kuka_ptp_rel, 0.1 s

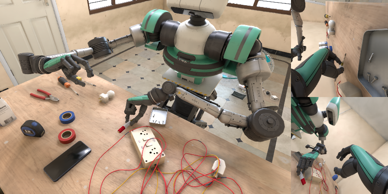R joints 77 37 -47 51 153 -110 -99, 518 -185 226, -13 83 -54, -52 41 75, 30, tips 15 24 124, 23 69 126, 6 69 125, -10 41 66, -22 39 60. L joints 63 36 -77 126 27 -57 -13, 439 -58 25, 70 0 -72, 1 100 1, 2, tips 15 -35 124, 16 -59 126, 6 -45 63, -10 -42 56, -22 -41 51. Torso joints 237. Camera 804 295 562, -62 -47 -63, -61 79 1

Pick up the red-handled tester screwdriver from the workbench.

R: PTP_REL {A1 0.02, A2 -0.04, A3 -0.02, A4 -0.06, A5 -0.02, A6 -0.01, A7 -0.01}
R: GRIP(30.7)
L: PTP_REL {A1 2.43, A2 1.21, A3 0.33, A4 0.09, A5 4.89, A6 1.84, A7 -4.40}
L: GRIP(0.0)
L: SET_thumb({thumb_x 0.0, thumb_y 2.0, thumb_z 0.5})
L: SET_index({index_x -0.5, index_y -2.5, index_z 0.5})
